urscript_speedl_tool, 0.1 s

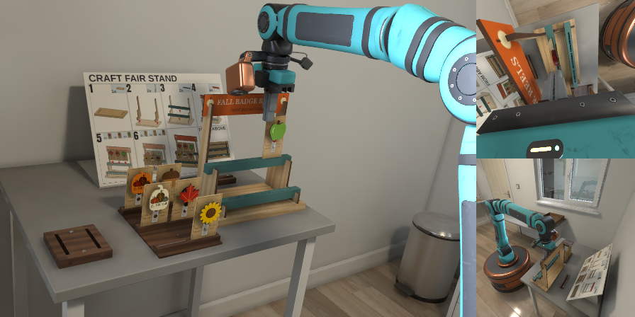R 112 285 1135, 4 100 3, 56 1 -83, 1. Camera 518, 4 33 94, 99 -13 0

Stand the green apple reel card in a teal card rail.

speedl(in_tool([0.016, -0.002, 0.019, 0.00, -0.16, 0.01]), a=5)
rq_move(255)
